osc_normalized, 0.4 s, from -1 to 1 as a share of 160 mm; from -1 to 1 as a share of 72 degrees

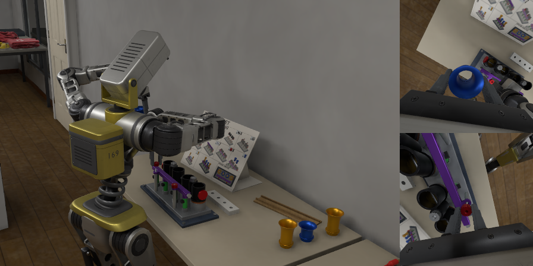R 321 103 165, 0 0 -100, -90 44 0, 24. L 383 260 351, 18 -1 -98, -2 -100 0, 65. Base. Camera -974 -1186 931, 73 59 -33, 64 -77 2

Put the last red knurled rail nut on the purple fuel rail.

[-0.014, 0.001, -0.071, -0.007, 0.000, 0.000, 0.75, 0.000, 0.000, 0.000, 0.000, 0.000, 0.000, -0.01, 0.000, 0.000, 0.000]
